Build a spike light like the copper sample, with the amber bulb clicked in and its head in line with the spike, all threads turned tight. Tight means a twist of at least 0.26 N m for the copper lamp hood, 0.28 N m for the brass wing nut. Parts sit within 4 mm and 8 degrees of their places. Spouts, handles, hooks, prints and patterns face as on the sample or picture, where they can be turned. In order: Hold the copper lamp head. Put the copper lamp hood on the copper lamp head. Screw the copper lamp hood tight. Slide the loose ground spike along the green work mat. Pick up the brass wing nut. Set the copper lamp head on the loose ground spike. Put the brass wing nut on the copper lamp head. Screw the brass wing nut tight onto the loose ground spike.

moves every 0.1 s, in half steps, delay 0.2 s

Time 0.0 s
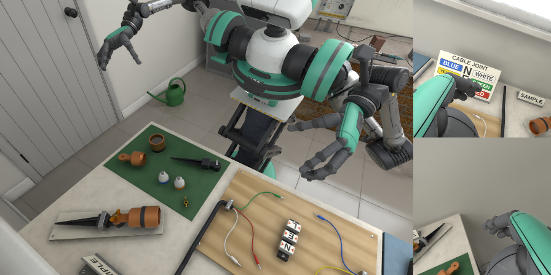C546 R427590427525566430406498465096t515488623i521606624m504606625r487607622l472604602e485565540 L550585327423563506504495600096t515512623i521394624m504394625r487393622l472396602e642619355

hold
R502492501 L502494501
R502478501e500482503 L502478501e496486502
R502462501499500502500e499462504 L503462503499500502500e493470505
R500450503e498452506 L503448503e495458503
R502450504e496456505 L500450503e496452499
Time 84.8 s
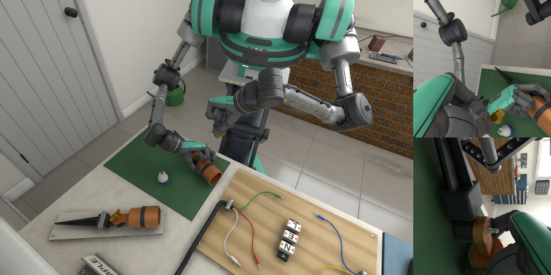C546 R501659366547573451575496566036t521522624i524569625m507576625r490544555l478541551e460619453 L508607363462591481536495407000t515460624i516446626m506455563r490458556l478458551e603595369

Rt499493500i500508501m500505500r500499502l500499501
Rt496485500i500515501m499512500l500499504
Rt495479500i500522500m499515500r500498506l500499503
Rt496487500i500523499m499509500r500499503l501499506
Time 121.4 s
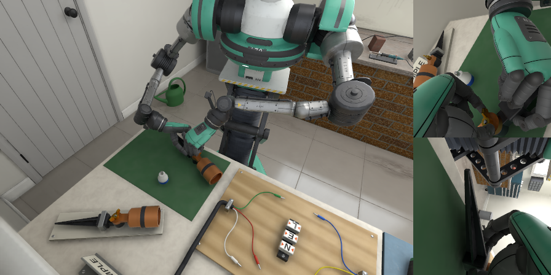C546 R487658387548561437580500560028t514524624i522567625m506566625r490543556l478542551e453616481 L492650380501600499595499531007t515467625i515434626m506456574r491460566l479461560e595583365

L497496497502568501500i502511497m500500497l501499497
L497498497502570501500t501487496m500500497r500500497l501499497
L498502499501572498500t500493498i501506498m500500497r500500497
L499502502501572498500i501506498m500500497l500500498e478556518
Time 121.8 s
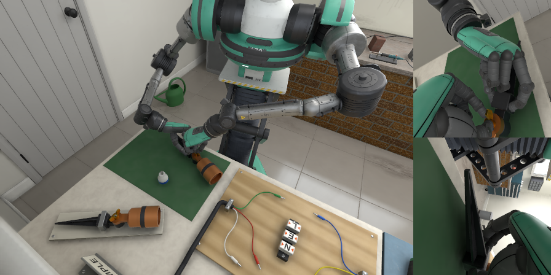C546 R487658387548561436580500560028t514524624i522567625m506566625r490543556l478542551e453616481 L492649380500600499597499474000t517462623i516443624m506456571r491460563l479461556e594572362

L499502502501582498500m500500497r499500497l500500498
L500502503501598498500t499493498m500500497l500500498
L500502503501610498500i501505498m500500497r500499497l500499498
L499502502503612497500
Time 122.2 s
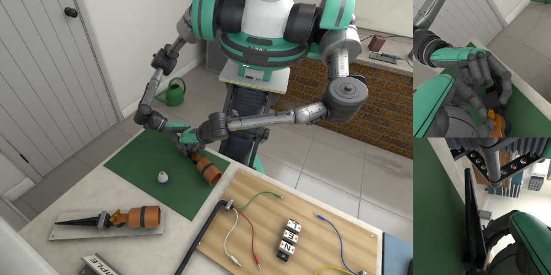C546 R487658387547561436580500560028t514524624i522567625m506566625r490543556l478542551e453616481 L492649380500600499567499426000t518461623i517445623m507456567r490460559l479460554e589581365

L497494503503594497500t498496498i500503499r500499500
L499484504501566498500t497506500i499494501m500501503r500501502l500500502
L500482503501510498500t496515501i498484502m500500505r500501506l501502506e493488499
L502488501500444497500t496517502i498483503m500500504l500501504e559498465
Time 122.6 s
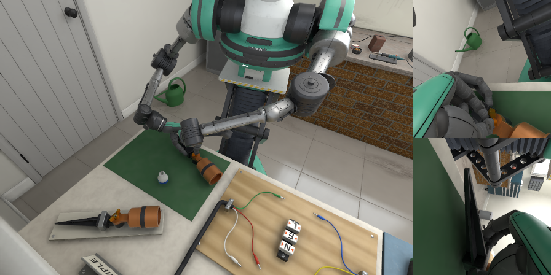C546 R487658387548561436580500560028t514524624i522567625m506566625r490543556l478542551e453616481 L492649380499600500502500400000t519461623i517446623m507456565r490459558l479459552e568582373

Ri499480493m500478489 L503496497500402497500t497515501i499489501e600506453
L503496497500390500500t499506500m500500502r500500502l500500502
L501496498502394501500r500500502
L500496500502404501500t500499500m500500502e579480476
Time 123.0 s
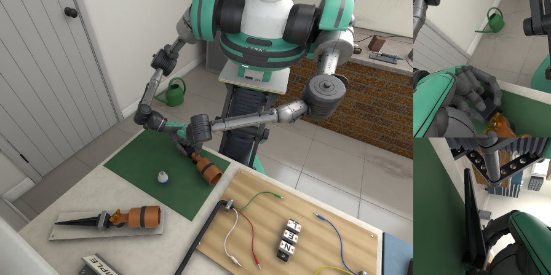C546 R487658387548561436580500560028t515524624i523567625m508566625r490543556l478542551e453616481 L492646380500600499543499410021t515479624i515429625m507456570r490460563l479460557e577581369

L500496500499410502500m499500502r500500502l500500501
R499508502502498501500 L500498500499416502500m499500502
L500498500502422501500m500500502e526484493
L500500500502422501500
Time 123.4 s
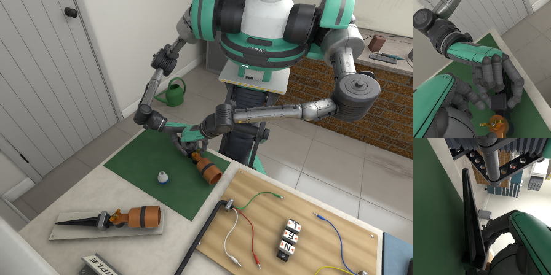C546 R487658387548561436580500560028t515524624i524566625m510566625r490543556l478542551e453616481 L492645380501600499591499459021t515479624i515428625m506457572r490460566l479461559e593577363

L500502500502418501500
L497500500499416502500
L497500497499408502500
L498502499499398502500
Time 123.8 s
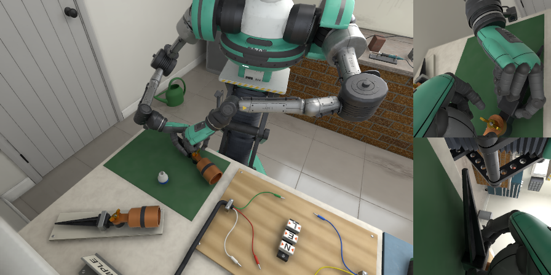C546 R487658387548561437580500560028t515524624i524566625m510566625r490543556l478542551e453616481 L492645380500600501599499516021t515479624i515428625m507457574r490460566l479461559e597576362

L498504499498390499500
L498504499498388499500e419544537
L500504500498388499500
L502506501498388499500i500499500
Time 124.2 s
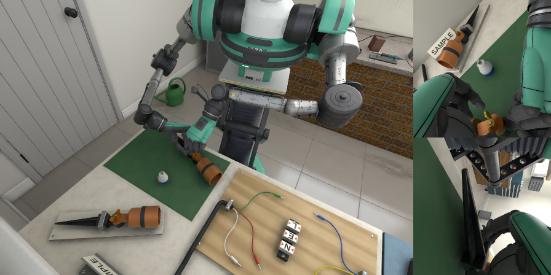C546 R487658387548561437580500560028t515524624i524566625m510566625r490543556l478542551e453616481 L492645380499600501561500579021t515479624i515428625m507457574r490460566l479461559e590587367

L502512501498406499500t500496500i500504500e424532552
L502520501500434497500e447520540
Rt506542482 L500520500500490497500t500496500e490506510
L500512500500558497500t500496500i500504500e540486470
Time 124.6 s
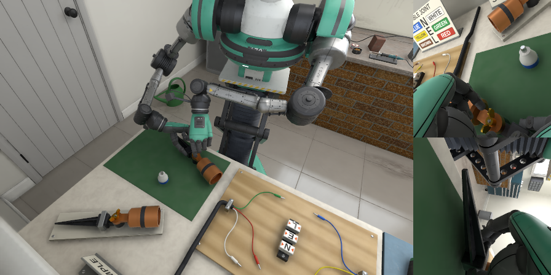C546 R487658387548561437580500560028t515524624i524566625m510566625r490543556l478542551e453616481 L492647380499600500493500600018t515477624i515429625m507457574r490460566l479461559e573595377

L501504498500598497500i500504500e573468448
L501500498501610498500t500497500i500504500
L498500499501612498500t500497500i500499500e583456454
L497500500503612500500t500496500i500499500
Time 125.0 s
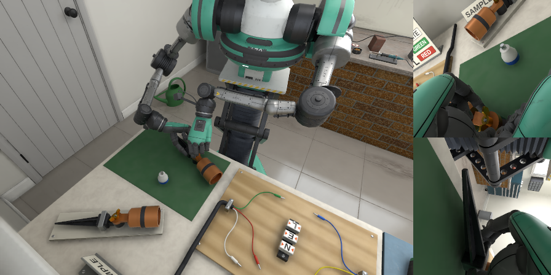C546 R487658387548561437580500560028t515524624i524566625m510566625r490543556l478542551e453616481 L492649380500600500535500594012t515472624i515433625m507457574r490460566l479461559e578593373

L497498500503608500500e561450470
Rt507542482m495477489 L499498502503606500500t500496500
L498498499503598500500t500496500e515430479
L497496497502582501500t500496500
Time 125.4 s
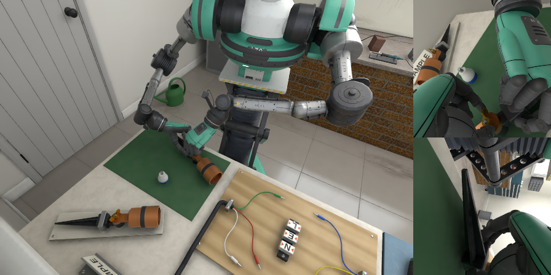C546 R487658387548561437580500560028t515524624i524566625m509566625r490543556l478542551e453616481 L492650380501600500592499538010t515469624i515432626m507456574r490460566l479461559e594583365

Rt509542482m503479489 L497496497502570501500t499500500
L498498499502566501500t500496499i501507499r500499499
L498498499500568500500t500491497i502511498m500500497r500500497l500500498
L498500499501572498500t500487496i502513497l501500497
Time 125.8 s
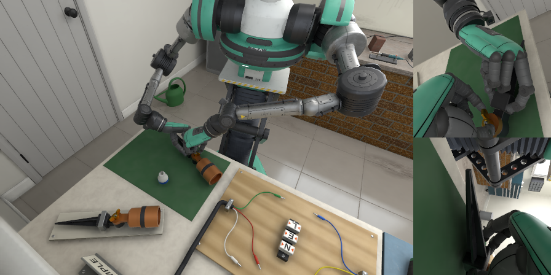C546 R487658387548561437580500560028t515524624i523567625m502566624r490543556l478542551e453616481 L492650380501600500598499480009t516468625i515431626m507456574r490460566l479461559e594572362

L499500502501578498500t500489496m500500497r500500497e471560520
L499500504501590498500i501506498m500500497r500500497l501499498
Rt507542482 L499502504501604498500i500503499m500500497r500500497l500500498
L499502504501612498500t498494499i500504499m500500497r500500497l500500498
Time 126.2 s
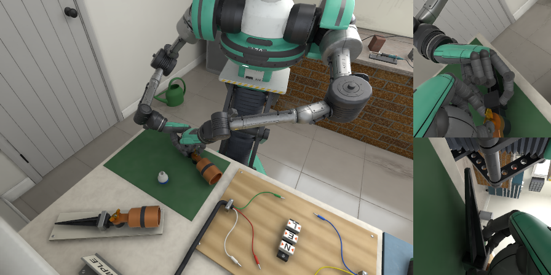C546 R487658387547561437580501560028t515524624i523567625m503566624r490543556l478542551e453616481 L492649380500600499573500432000t517462623i516441624m507457570r491460563l479461556e590579364

L499500504501606498500t498496499i500503499l500500499
L499490504501580498500t499499500i500501500m500500501r500500501l500500501
L499482504500552497500t499501499i500498500m500500502e442480527
L500484503500526497500t498501499i500497500e469482513
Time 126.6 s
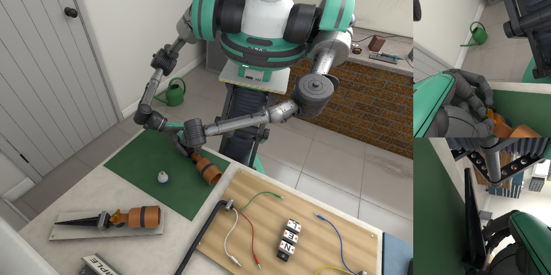C546 R487658387547561437580501560028t515524624i523567625m503566624r490543556l478542551e453616481 L492649380499600500507500400000t519461623i516442623m507456567r491460560l479460554e571583372

Rt506542482 Lt497502499i500497500
Lt498511501i499490501m500500502r500500502l500500502
Lt498514502i499490502
Lt498515502i499492501m500501503r500500502
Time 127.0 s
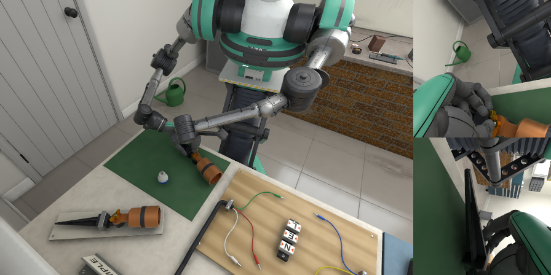C546 R487658387547561437580500560028t514524624i523567625m503566624r490543556l478542551e453616481 L492647380499600500490500400001t518463622i516439624m507456569r491460561l479460556e564580375

Lt498516503i500496501m499500502r499500502l500500502
Lt498517502i500498500m499500502
L501504496500498500500t498505502i500501500m500499502r500499502l500501502
L500500500500464500500t500493500i500505500
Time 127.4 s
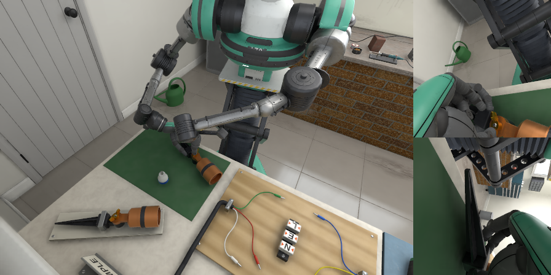C546 R487658387547561437580500560028t514524624i523566625m503566624r490543556l478542551e453616481 L492647380500600500490500400019t515477624i515429625m506457573r490460564l479460558e564580375

L500498497500420500500m500500501
L501496496500396500500t501492499i500504500e607506450
L503496497500390500500t500496499
L501494498502396501500t501485496i502514496m500500498r500500498l501499498
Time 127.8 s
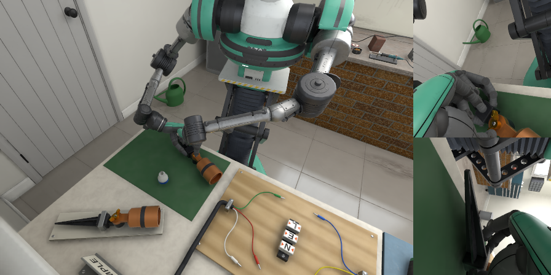C546 R487658387547561437580500560028t514524624i523567625m503566624r490543556l478542551e453616481 L492647380500600499528499404014t515474625i515433625m506456574r490460566l478461560e572581371

L498494499500404503500t500498500i500503500m500499500r499500500l501500500e576474477
L500496500500410503500t501491497i501510497m500500499r500500499l500500499
L502496501500418503500t499506502i498495502m500500501r500500501l500500501e536468488
L500498503502424501500e530506498
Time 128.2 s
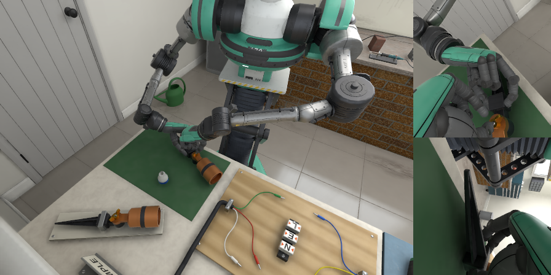C546 R487658387547561437580500560028t514524624i523567625m503566624r490543556l478542551e453616481 L492646380501600499585499448002t516466623i516440624m506456573r490460565l479461559e591579364

L500500503500420500500i499494502e525550510
L500500500500412500500
L500498497499404502500i500499500
L500498497499396502500
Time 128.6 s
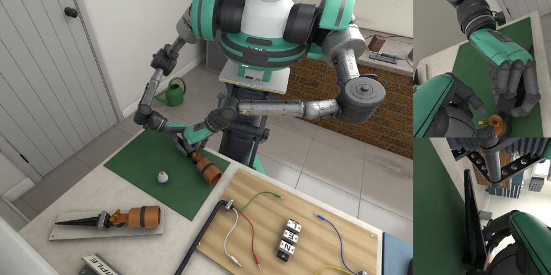C546 R487658387547561437580500560028t514524624i523567625m503566624r490543556l478542551e453616481 L492645380501600500600499505008t515470624i515437626m506456574r490460566l479461560e598580363

L498500499497390500500
Rt506541482i497479493m502478489 L498500499497388500500
L498500499498388499500
L500502500498388499500e410536551
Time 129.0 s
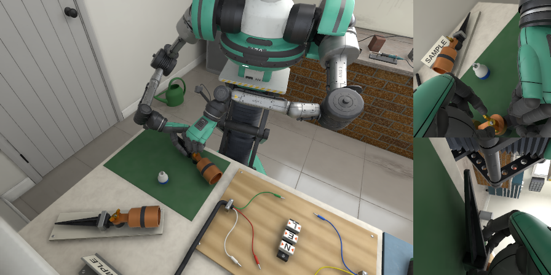C546 R487658387547561437580500560028t514524624i523566625m503566624r490543556l478542551e453616481 L492645380499600501569500572009t515471624i515437625m506456574r490460566l479461560e593590368

L502502501498394499500e411514546
L503502503500420497500e431498534
L502506501500448497500
L503520500500474497500
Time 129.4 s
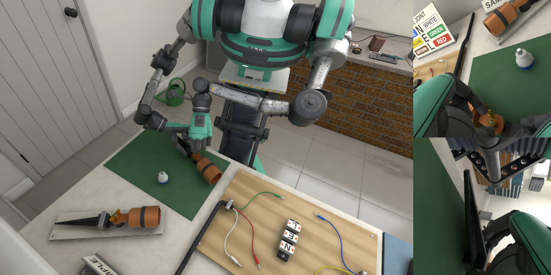C546 R487658387547561437580500560028t514524624i522566625m504566624r490543556l478542551e453616481 L492645380498600500498500600009t515471625i515437625m506456574r490460566l479461560e576597377

L503528500500502497500
L501520498501550498500
L500508497501590498500
L500500497500606500500
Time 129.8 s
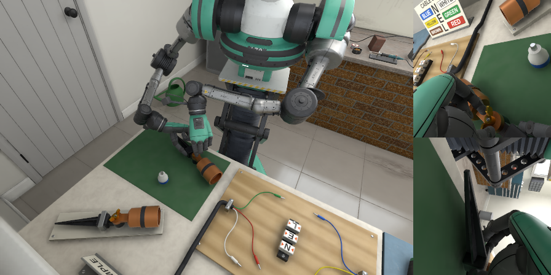C546 R487658387548561437580500560028t514524624i522566625m504566624r490543556l478542551e453616481 L492649380500600500489500599009t515471625i515436626m506456574r490460566l479461560e571598381

L498500499500610500500e582464450
L497500500503610500500
L497498500503608500500t500499500e567452465
L497498500503608500500
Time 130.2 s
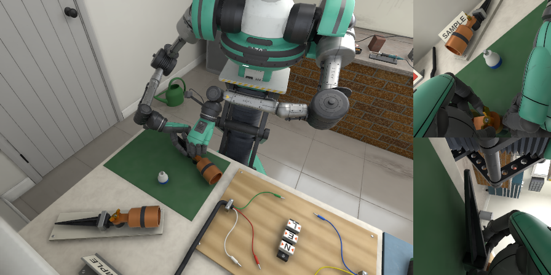C546 R487658387547561437580500560028t514524624i522566625m504566624r490543556l478542551e453616481 L492649380501600499562500578010t515471625i515436626m506456574r490460566l479461560e586593371

L497498503503604500500
L497498503502592501500t499498499e510448482
L496496502502580501500t498498499i500502499
L496496502502576501500
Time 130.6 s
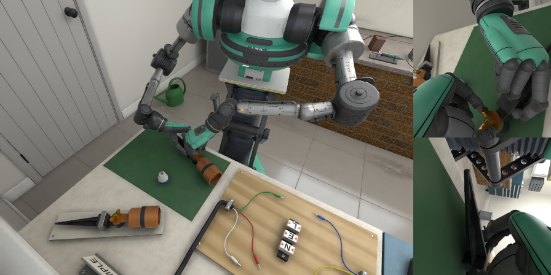C546 R487658387547561437580500560028t514524624i522566625m504566624r490543556l478542551e453616481 L492650380502600500599499513011t517471625i515435626m506456574r490460566l479461560e597583364

L496496502502576501500t496497499
L497496503502576501500t495497499
L498496506503580500500i501503499
L499496507501594498500t495492498i501507498m500500499r500500499l500500499
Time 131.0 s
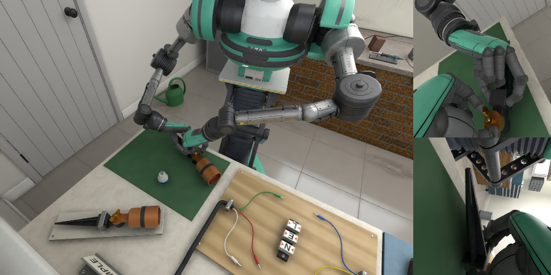C546 R487658387547561437580500560028t514524624i522567625m504566624r490543556l478542551e453616481 L492650379501600499591499459011t520472625i515435625m506456574r490460566l479461560e594577363

L501496508501598498500t495487497i502512497m500500497r500500497l500500497
L501496508503564500500t495483495i503517495l501500497
L504496508503526500500m500500497r500500497
R503506500t505540483i498478491 Lt492488496i502513496m500500497r500500497l501499498e493492499
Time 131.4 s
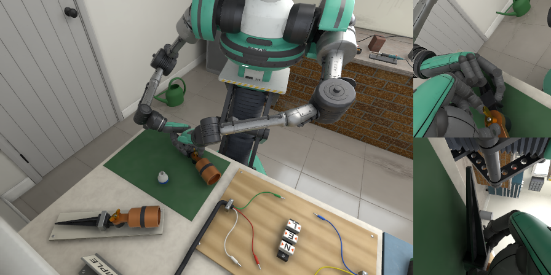C546 R487658387547561437580500560028t514525624i522567625m504567625r490543556l478542551e453616481 L491650379499600499551500414008t524470624i515436625m506456572r490460564l479461558e583583367

Lt490493498i501509497m500500497l500500498
Lt490499500i501505498m500500497r500500497l500500498
Lt490502501i501503499m500500497l500500498
L503496503500512497500t489503501i500502500m500500497r499499498l500499499
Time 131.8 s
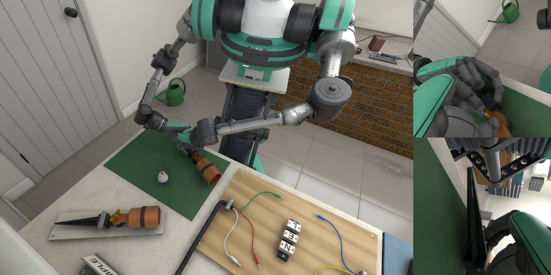C546 R487658387547561437580500560028t513525624i522567625m504567625r490543556l478542551e453616481 L492650380499600500547500412001t526463622i515439625m507456569r490460561l479460555e580582368

L506496502500534497500i500501500m500500499r499499500
L509496502501554498500t489503501m500500502r500499502l500500501
L507498501501564498500t489503501i500502499m500500503r500500503l500500502
Rt504539484i499477492m501476488 L507498501500556497500t488504501m500500504l500501503
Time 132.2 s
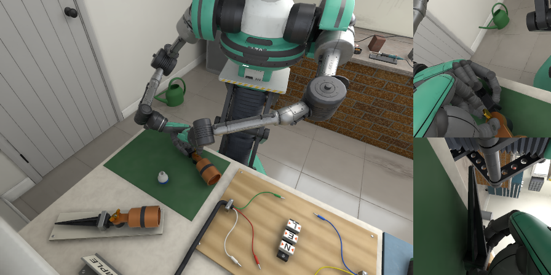C546 R487658387547561437580500560028t514525624i521568625m504567625r490543556l478542551e454616481 L492649380499600500534500406003t526464623i515436626m507456566r490459559l479460554e578582369

L507498498500532497500t490502501i501506499r500500502
Lm500500502r500500502
Lt494504500i500499500m499500502r500500502l500500502
L497500497t493505500m499500502r500500502
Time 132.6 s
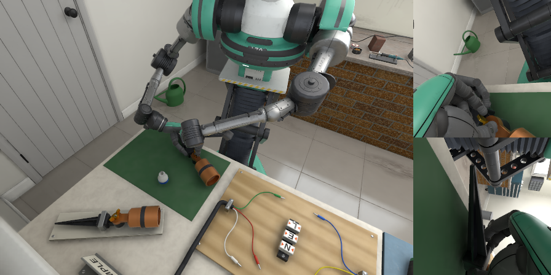C546 R487658387547561436580500560028t515524624i521568625m503566624r490543556l478542551e454616481 L493649380499600501504501400004t521466624i515438625m507456570r490459562l478461557e568582373

Lt492506500m500500502r500500502l501500502
Lt491506501m500500502
Rt501540483 Lt490506501r500501501
Lt490506501
